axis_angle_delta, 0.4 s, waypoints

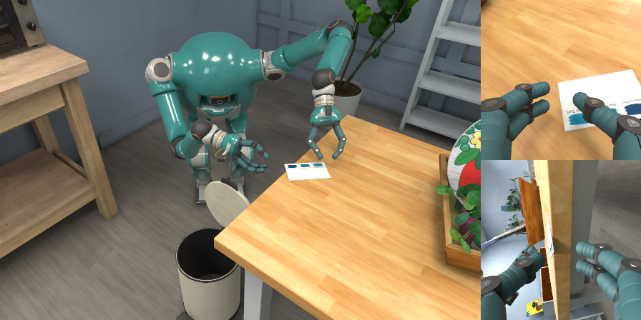R 666 110 750, 56 81 -20, -12 -16 -98, 34, tips 0 -26 145, 12 25 146, -12 25 146. L 716 297 804, 73 -5 -68, -19 -97 -14, 26, tips 0 22 145, 12 -20 147, -12 -20 147. Camera 1533 -65 1468, -77 9 -63, 11 99 1

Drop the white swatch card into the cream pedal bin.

right position: 0.1 0.6 0.2; rotation: 0.81 -0.36 -0.47 0.3; gripper: 3.4; thumb: 0.0 0.0 0.0; index: 0.0 0.0 -0.1; middle: 0.0 0.0 -0.1
left position: 1.8 0.2 -1.2; rotation: -0.65 -0.56 0.52 0.4; gripper: 2.7; thumb: 0.0 0.1 0.0; index: 0.0 -0.1 0.0; middle: 0.0 -0.1 0.0
